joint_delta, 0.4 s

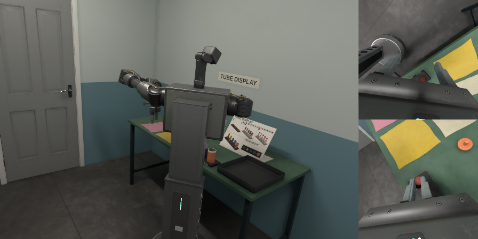R joints 84 -13 -113 86 -52 -39 -27, 520 155 937, 53 31 -79, 50 -86 0, 14. L joints 110 59 -119 120 -75 4 59, 431 400 1031, 0 0 -100, 100 1 0, 88. Torso joints 827. Base. Camera -1347 -240 1636, 93 23 -30, 26 -96 7

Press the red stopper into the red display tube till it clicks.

R490499492492512495491494 B500500500
